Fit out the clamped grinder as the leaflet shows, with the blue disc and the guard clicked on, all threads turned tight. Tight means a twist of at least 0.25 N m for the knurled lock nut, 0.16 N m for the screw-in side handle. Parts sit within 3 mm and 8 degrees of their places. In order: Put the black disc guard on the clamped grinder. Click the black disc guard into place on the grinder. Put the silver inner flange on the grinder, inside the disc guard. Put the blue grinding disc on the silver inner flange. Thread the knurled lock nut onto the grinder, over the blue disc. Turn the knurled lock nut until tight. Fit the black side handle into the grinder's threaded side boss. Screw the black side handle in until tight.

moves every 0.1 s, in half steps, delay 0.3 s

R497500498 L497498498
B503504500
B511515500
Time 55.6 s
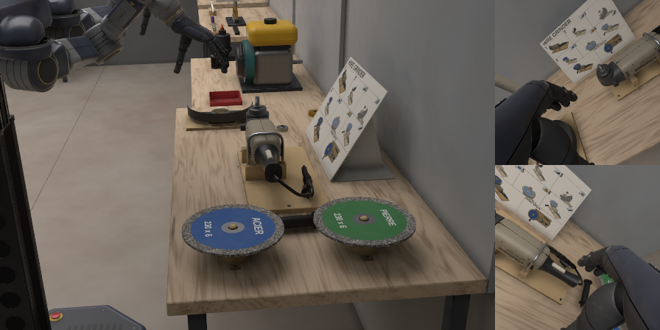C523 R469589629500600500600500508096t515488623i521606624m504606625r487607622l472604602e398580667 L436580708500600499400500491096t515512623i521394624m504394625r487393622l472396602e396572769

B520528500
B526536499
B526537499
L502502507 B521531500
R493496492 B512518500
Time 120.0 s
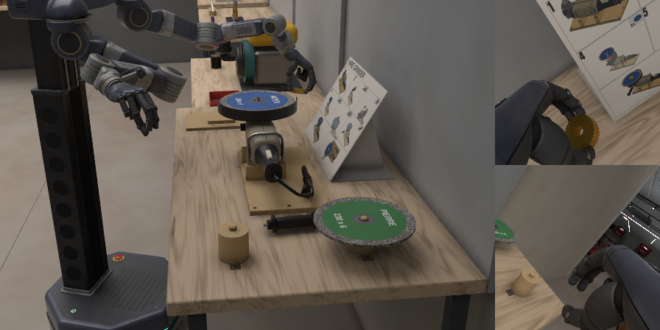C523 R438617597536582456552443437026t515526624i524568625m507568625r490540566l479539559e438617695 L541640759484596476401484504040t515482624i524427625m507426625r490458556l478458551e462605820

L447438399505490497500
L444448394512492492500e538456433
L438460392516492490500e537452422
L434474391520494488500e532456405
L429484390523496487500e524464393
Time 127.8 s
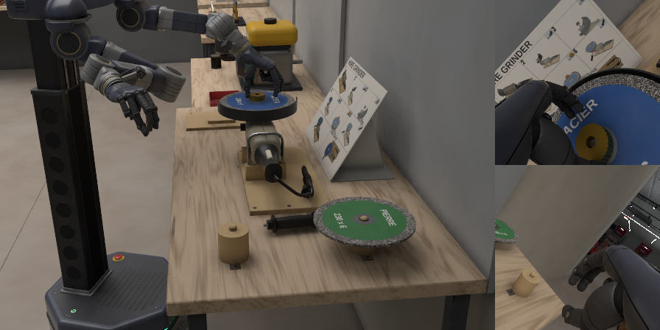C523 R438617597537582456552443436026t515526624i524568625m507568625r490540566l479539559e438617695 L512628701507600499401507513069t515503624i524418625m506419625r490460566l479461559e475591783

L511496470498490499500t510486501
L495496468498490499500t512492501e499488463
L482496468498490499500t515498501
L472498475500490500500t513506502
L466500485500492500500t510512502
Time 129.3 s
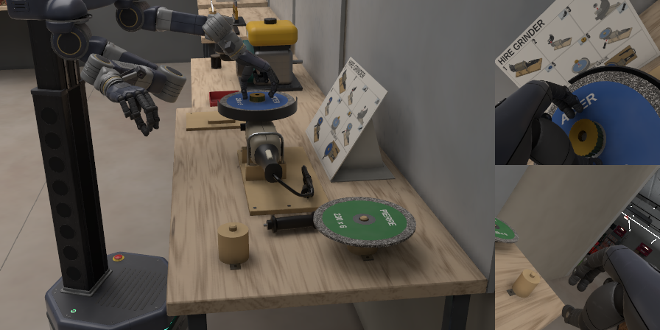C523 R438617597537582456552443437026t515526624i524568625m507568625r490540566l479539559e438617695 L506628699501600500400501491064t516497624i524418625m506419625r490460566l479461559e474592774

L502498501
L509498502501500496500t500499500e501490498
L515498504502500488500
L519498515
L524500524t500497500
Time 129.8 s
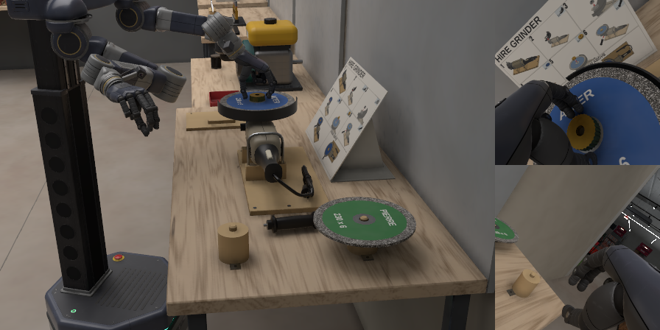C523 R438617597537582456552443436026t515526624i524568625m507568625r490540566l479539559e438617695 L506628699501600500400501491055t515489624i524418625m506419625r490460566l479461559e475591774

L529502528t499493500
L531502525t499489500
L536500513t501484500
L537500499t505483500
L529500482t509482500
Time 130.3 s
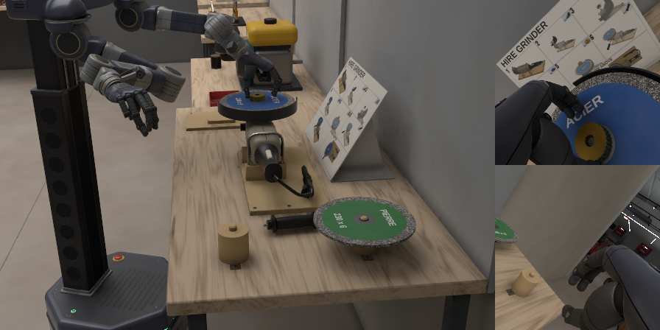C523 R438617597537582456552443436026t515526624i524568625m507568625r490540566l479539559e438617695 L511628702505600501400505492066t514499624i524418625m506419625r490460566l479461559e475591777

L518498471t513486501
L503500464t513493501
L490500464t511501501
L480500471t508506501e497494472
L472502480t505510501e498494480
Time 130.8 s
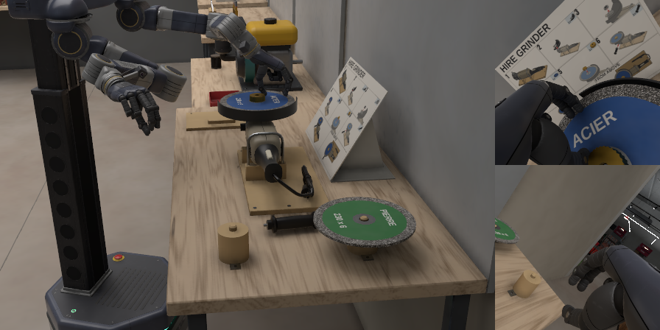C523 R439617597537582456552443437026t515526624i524568625m507568625r490540566l479539559e438617696 L519628702505600501401506491045t510479623i524418625m506419625r490460566l479461559e475590776

L468502489t501513501
L466502501t498516501
L469502513t493517501
L474502523t491515501
L484502533t490511500
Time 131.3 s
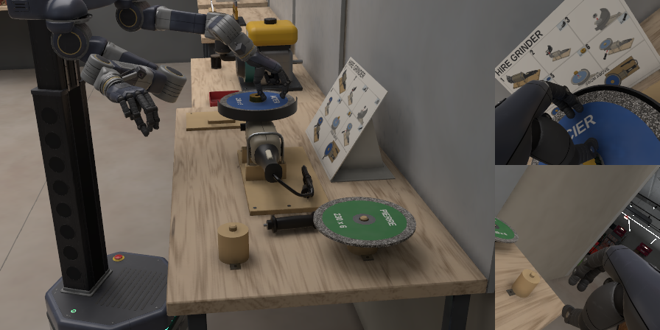C523 R438617597537582456552443436026t515526624i524568625m507568625r490540566l479539559e438617695 L515628695506600500401506491044t525478623i524418625m506419625r490460566l479461559e474589771

L496502537t488504500
L508500535t488498500
L516500531t489493500
L514500540t492489500
L503500541t497487500e502502540
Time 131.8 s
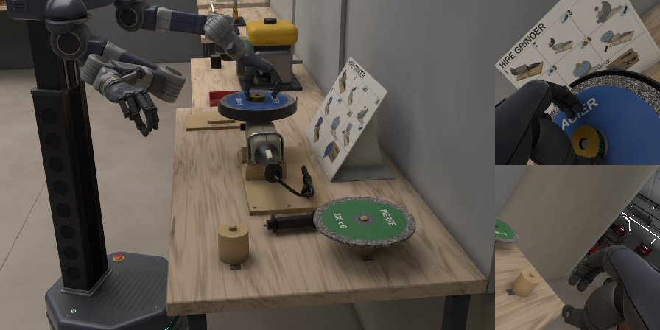C523 R438617597537582456552443436026t515526624i524568625m507568625r490540566l479539559e438617695 L510628700506600500401506491067t519500624i524418625m506419625r490460566l479461559e475591777

L480500515t502491500e501496511
L462498480t505496500
L465498457499500507500
L477500451499500514500t504501500
L489500468
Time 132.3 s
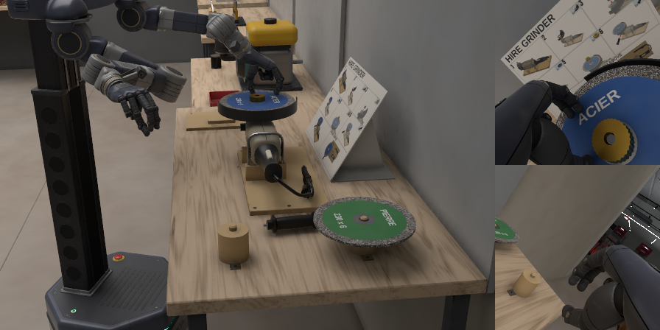C523 R439617597537582456552443437026t515526624i524568625m507568625r490540566l479539559e438617695 L511629708506600500401506491056t509489624i524418625m506419625r490460566l479461559e475591783

hold
hold
hold
hold
hold
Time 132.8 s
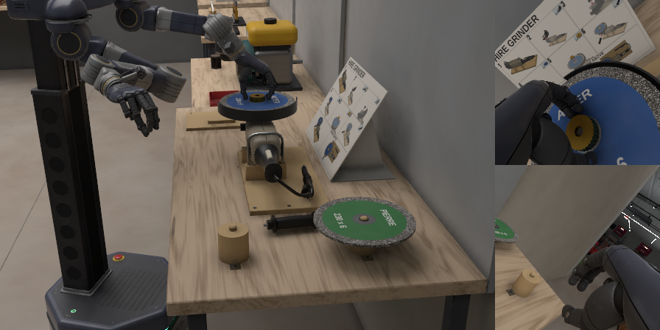C523 R438617597537582456552443436026t515526624i524568625m507568625r490540566l479539559e438617695 L506629698499600500400499491055t515489624i524418625m506419625r490460566l479461559e474591774

L507498501501500493500
L515498504501500486500
L518498512502500488500
L519498521
L521500525t498494501
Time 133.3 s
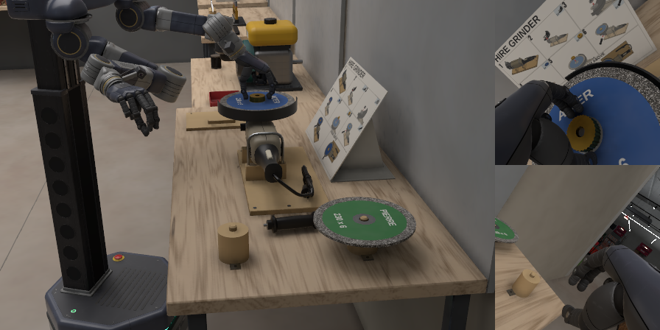C523 R438617597537582456552443436026t515526624i524568625m507568625r490540566l479539559e438617695 L507629699503600500400503491056t515489624i524418625m506419625r490460566l479461559e475591774

L521502525t496490501
L525502523t495486500e502496517
L529502521t494481500e502496514
L534500537t493477500e502498530
L543500549t492472499
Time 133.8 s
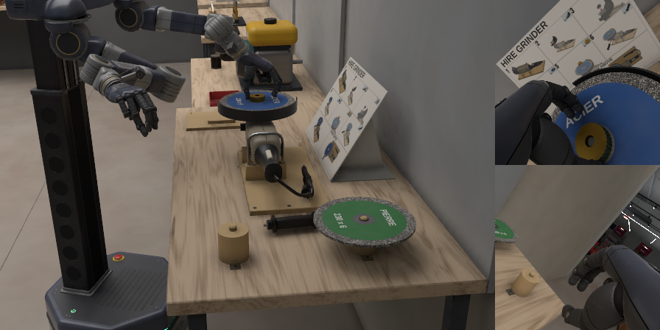C523 R438617596537582456552443436026t515526624i524568625m507568625r490540566l479539559e438617695 L511629702506600500401506492069t519502624i524418625m506419625r490460566l479461559e475591778

L564502528t489467499
L566502481
L535498441t502503500
L500494423t503512501
L465494428t503512501e490486438
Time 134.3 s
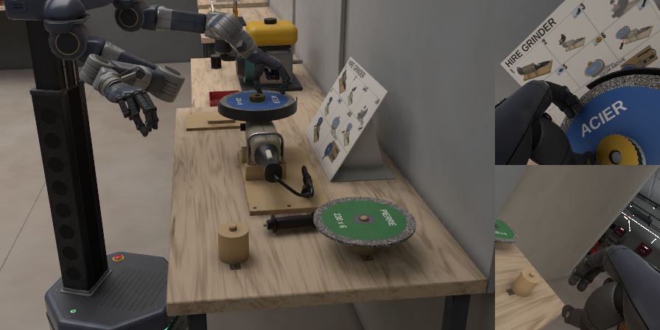C523 R439617597537582456552443437026t515526624i524568625m507568625r490540566l479539559e438617696 L522629707506600501401506491044t512478623i524418625m506419625r490460566l479461559e475590779

L443496449
L434498483
L433502513499500502500
L448502540498500509500
L463500552499500514500
